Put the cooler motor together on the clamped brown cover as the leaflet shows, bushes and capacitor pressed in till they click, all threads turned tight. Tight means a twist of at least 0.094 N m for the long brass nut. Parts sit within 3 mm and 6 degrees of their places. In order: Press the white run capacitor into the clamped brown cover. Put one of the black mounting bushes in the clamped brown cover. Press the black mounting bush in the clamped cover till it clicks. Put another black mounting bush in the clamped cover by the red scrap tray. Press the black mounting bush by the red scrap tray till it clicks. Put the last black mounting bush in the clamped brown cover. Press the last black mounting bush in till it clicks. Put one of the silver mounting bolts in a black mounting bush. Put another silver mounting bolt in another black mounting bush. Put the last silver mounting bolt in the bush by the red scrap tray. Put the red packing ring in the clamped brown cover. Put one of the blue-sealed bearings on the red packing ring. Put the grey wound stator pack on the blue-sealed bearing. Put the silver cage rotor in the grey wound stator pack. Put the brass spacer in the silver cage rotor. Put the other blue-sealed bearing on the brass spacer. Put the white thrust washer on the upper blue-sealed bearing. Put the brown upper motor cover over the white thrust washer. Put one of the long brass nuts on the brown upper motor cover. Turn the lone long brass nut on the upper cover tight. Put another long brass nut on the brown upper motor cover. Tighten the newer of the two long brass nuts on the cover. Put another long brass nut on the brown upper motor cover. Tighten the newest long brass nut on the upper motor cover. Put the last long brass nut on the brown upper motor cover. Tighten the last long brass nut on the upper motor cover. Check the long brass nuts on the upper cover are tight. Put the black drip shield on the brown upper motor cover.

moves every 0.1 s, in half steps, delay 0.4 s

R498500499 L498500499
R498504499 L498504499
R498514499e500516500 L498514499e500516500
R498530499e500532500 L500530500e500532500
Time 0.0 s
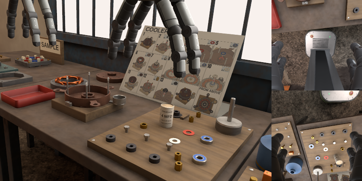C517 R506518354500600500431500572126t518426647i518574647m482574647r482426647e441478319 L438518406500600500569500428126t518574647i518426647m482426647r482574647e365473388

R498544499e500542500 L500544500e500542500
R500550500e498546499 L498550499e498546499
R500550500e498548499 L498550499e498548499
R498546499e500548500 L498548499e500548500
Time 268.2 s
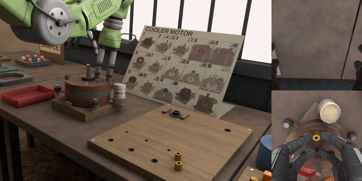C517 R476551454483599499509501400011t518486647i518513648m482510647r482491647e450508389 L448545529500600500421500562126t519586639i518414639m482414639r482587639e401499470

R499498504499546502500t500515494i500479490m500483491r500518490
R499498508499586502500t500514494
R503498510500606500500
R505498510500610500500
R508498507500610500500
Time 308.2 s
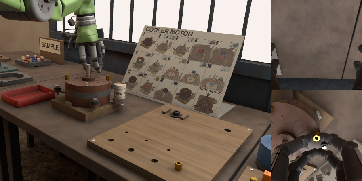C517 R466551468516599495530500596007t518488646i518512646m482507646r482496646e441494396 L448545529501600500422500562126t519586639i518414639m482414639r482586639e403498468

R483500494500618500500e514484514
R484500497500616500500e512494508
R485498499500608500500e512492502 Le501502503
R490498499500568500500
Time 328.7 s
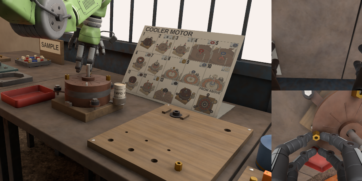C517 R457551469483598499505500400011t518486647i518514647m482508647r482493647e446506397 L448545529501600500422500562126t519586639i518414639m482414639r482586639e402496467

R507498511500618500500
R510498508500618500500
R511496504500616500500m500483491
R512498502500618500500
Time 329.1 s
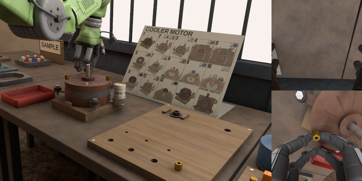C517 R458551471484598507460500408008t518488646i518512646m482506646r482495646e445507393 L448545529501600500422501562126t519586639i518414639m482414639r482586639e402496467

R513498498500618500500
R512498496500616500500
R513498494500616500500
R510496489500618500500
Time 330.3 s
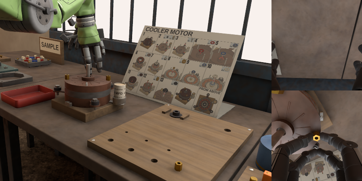C517 R466551470517598504479500598007t518488646i518512646m482506645r482495646e440502392 L448545529501600500422500562126t519586639i518414639m482414639r482586639e402496467

R487498489500618500500
R486496493501618503500e513466517
R485498495501616503500
R484498498502618501500e513486507
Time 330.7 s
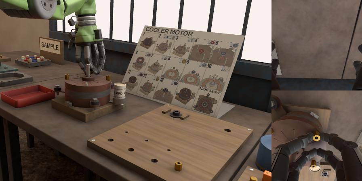C517 R465551466513599488570499571007t518488646i518512646m482506645r482495646e442492398 L448545529501600500422500562126t519586639i518414639m482414639r482586639e402496467

R485496501500610500500e510492501 Le501504503
R491496501499568502500
R496498499500524500500
hold
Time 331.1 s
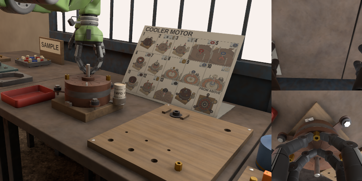C517 R461551465498599483600500492007t518488646i518512646m482506645r482495646e444486400 L448545529501600500422500562126t519586639i518414639m482414639r482586639e402496467

hold
R499496497502500501500t500510496i499485493m500487494r500514493
R499494497t500503499i500495498m500495498r500505498
R499492497500502500500t500499500i500501500m500501500r500499500
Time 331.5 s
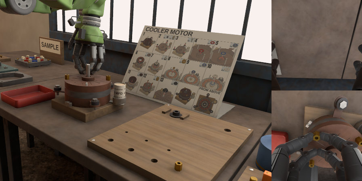C517 R460551465492599485588500452007t518488646i518512646m482506645r482495646e445485400 L448545529501600500422500562126t519586639i518414639m482414639r482586639e402496467

R499490497t500499500i500501500r500499500
R499486497t500498500i500501500m500501500r500498500
R501484496500492500500t500498500i500502500m500502500r500498500
R506488496500452500500t500495500i500505500m500507500r500493500
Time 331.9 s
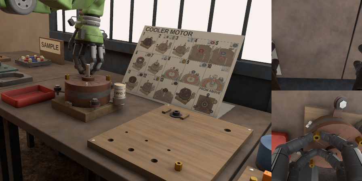C517 R459551465491599486587501451009t518488647i518513646m482507646r482495646e445485400 L448545529501600500422500562126t519586639i518414639m482414639r482586639e402496467

R510494495500408500500m500510500r500489500
R512498496500388500500i500503500
R513500498501386498500e489538496 Le501498503
R513500500501386498500
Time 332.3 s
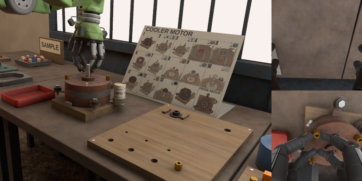C517 R460548465492599485590500457014t518485647i518515647m482509646r482492646e445484400 L448545529501600500422500562126t519586639i518414639m482414639r482586639e402496467

R512498502500386500500
R510496508500384500500
R507500509501384498500
R505500510501386498500m500501500
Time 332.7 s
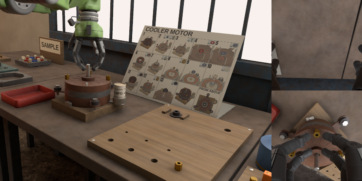C517 R463548465506599485593500536021t518481647i518519647m482518646r482482646e442491399 L448546529501600500422501562126t519586639i518414639m482414639r482586639e402496467

R503500510500386500500
R499498510500386500500
R496500511501386498500
R494500511501384498500
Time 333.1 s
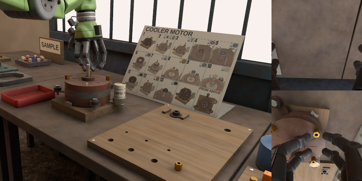C517 R465548468516599495533499594022t518481647i518519647m482518646r482482646e440499395 L448545529501600500422500562126t519586639i518414639m482414639r482586639e402496467

R491498507500384500500
R487498506500384500500
R488498504501386498500
R487498502501386498500
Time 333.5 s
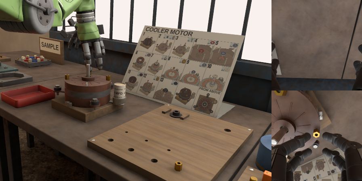C517 R465548471516598508461499592022t518481647i518519647m482519646r482481646e440504392 L448545529501600500422500562126t519586639i518414639m482414639r482586639e402496467

R485500499500384500500
R485510495500384500500
R487518493500392500500
R492514493500432500500
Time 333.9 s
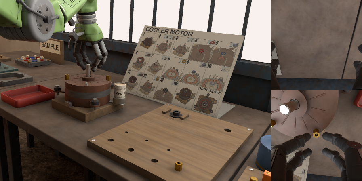C517 R463548473505598517405500530022t518481647i518519647m482519646r482481646e442507390 L448545529501600500422500562126t519586639i518414639m482414639r482586639e402496467

hold
hold
hold
Re501516503
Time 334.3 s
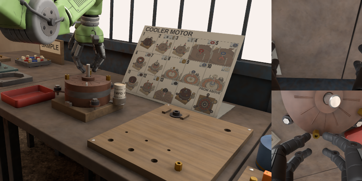C517 R459550473491598515414500449022t518481647i518519647m482519646r482481646e444508391 L448545529501600500422500562126t519586639i518414639m482414639r482586639e402496467

hold
hold
Rt500503500i500497500m500498500r500502500
R499500497t500505500i500495500m500496500r500504500
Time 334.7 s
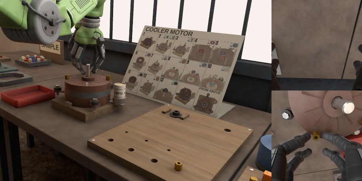C517 R459551472489598514420500440022t518481647i518519647m482519646r482481646e444508392 L448545529501600500422500562126t519586639i518414639m482414639r482586639e402496467

Rt500505500i500495500r500504500
Rt500505500i500495500m500496500r500504500
Rt500501500i500495500m500496500r500504500
Ri500495500m500496501r500504501
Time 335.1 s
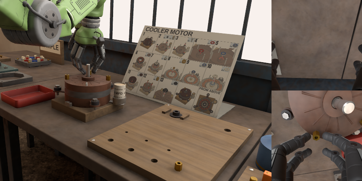C517 R459551472489598514420500441019t518483647i518518647m482518646r482482646e444509392 L448545529501600500422500562126t519586639i518414639m482414639r482586639e402496467

Ri500499499m500496500r500504500
Ri500500499m500495500r500505500
Rm500495500r500506500
R501498498502508501500m500495500r500505500
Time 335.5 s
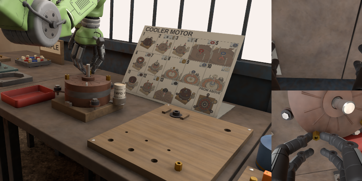C517 R459551472490598514420500441011t518486647i518513647m482514646r482487646e444509392 L448545529501600500422500562126t519586639i518414639m482414639r482586639e402496467

R506498502500546500500m500495500r500504500
R511498504500586500500t500506497i500492497m500494496r500507496
R512500502500608500500t500511495i500485493m500487492r500514492
R513500500500612500500t500514494i500479491m500482490r500519489
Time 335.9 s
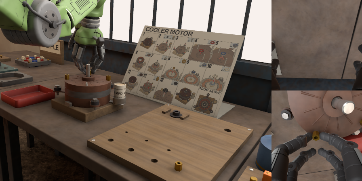C517 R459551472490598514420500441011t518486647i518513647m482509647r482492647e444509392 L448545529501600500422500562126t519586639i518414639m482414639r482586639e402496467

R512498496500610500500i500480491
R513498494500612500500
R512498491500612500500
R508498488500612500500
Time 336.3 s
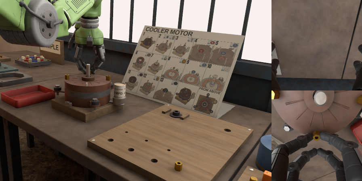C517 R461551473498598517400500491009t518488646i518513646m482506646r482495646e443509390 L448545529501600500422500562126t519586639i518414639m482414639r482586639e402496467

R507498486500612500500
R503498484502612501500
R501498485500612500500
R497498484500612500500
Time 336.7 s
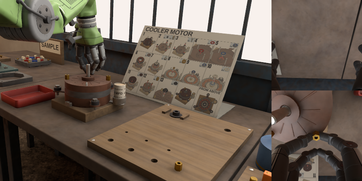C517 R465551472513599512433500574008t518488646i518511646m482506645r482495646e441505391 L448545529501600500422500562126t519586639i518414639m482414639r482586639e402496467

R495498485500612500500
R492498487502612501500
R489498488502612501500
R487498489500612500500
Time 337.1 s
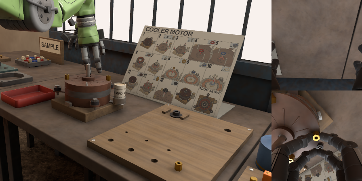C517 R466551469517599500499500600008t518487646i518511646m482506645r482495646e440501394 L448545529501600500422500562126t519586639i518414639m482414639r482586639e402496467

R486498493499612502500
R484498497501612503500
R485498499502612501500
R485498501502604501500
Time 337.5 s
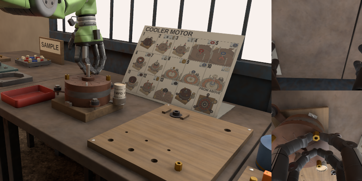C517 R464551466511599487581499559008t518488646i518511646m482506645r482495646e442491399 L448545529501600500422500562126t519586639i518414639m482414639r482586639e402496467

R491498501502566501500
R496498501501524503500
hold
R500498500500500500500
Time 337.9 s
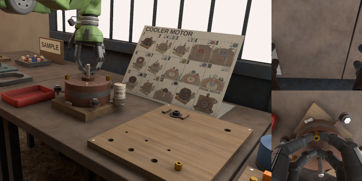C517 R461552465497599483598499481008t518488646i518511646m482506645r482495646e444483401 L448545529501600500422500562126t519586639i518414639m482414639r482586639e402496467

hold
hold
hold
hold
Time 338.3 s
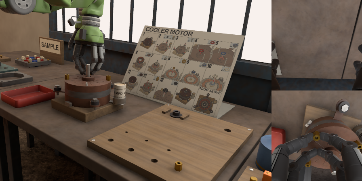C517 R460552465493599484592500462008t518488646i518512646m482506645r482495646e445483400 L448545529501600500422500562126t519586639i518414639m482414639r482586639e402496467

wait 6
Rt500509497i500487495m500489495r500511495
R500496500502500501500t500502499i500497499m500497499r500503499
R498494499t500499500i500501500m500501500r500499500
R500492500t500499500i500501500m500501500r500499500
R500486500t500498499i500501499m500502499r500498499
R501482498500492500500t500497499i500501499m500502499r500498499
R504488495500454500500t500494500i500506499m500509500r500491500
